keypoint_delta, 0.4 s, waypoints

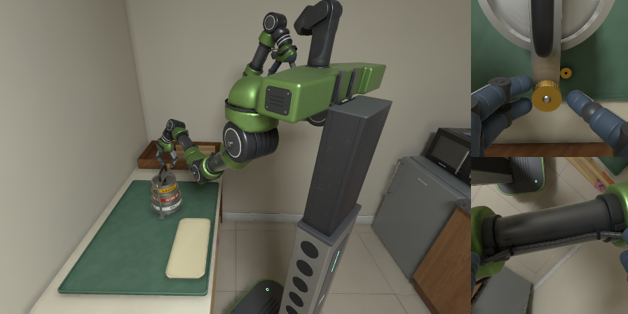R 208 183 1011, 0 100 0, -71 0 70, 126, tips 0 -75 146, 12 74 147, -12 74 147. L -360 655 1104, 1 100 0, -99 1 12, 31, tips 0 25 146, 12 -24 147, -12 -23 147. Base. Camera 1697, 2 48 88, 100 -3 0

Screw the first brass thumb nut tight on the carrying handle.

R500500501 L501500500517499460481500538t500500500i500499500m500500500 B500500500
